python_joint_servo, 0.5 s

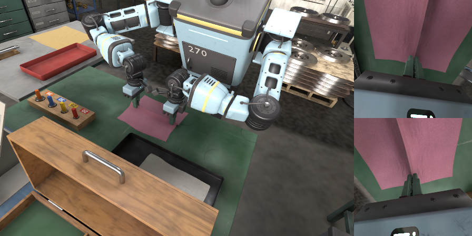R joints 101 51 -91 126 71 -85 -13, 390 -203 22, 0 0 -100, 100 -1 0, 2. L joints 98 14 -88 108 68 -93 3, 390 -10 23, 0 -1 -100, -100 0 0, 2. Torso joints 358. Base. Camera 971 252 634, -68 -28 -68, -47 87 11
right.servo_j([1.761, 0.891, -1.587, 2.205, 1.232, -1.478, -0.230])
right.gripper.move(0.002)
left.servo_j([1.714, 0.236, -1.538, 1.880, 1.190, -1.617, 0.059])
left.gripper.move(0.002)
torso.move(0.358)
base.move(0.000, 0.000, 0.000)

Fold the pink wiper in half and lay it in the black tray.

right.servo_j([1.896, 0.907, -1.476, 2.290, 1.412, -1.609, -0.168])
right.gripper.move(0.003)
left.servo_j([1.834, 0.231, -1.428, 1.957, 1.333, -1.729, 0.099])
left.gripper.move(0.003)
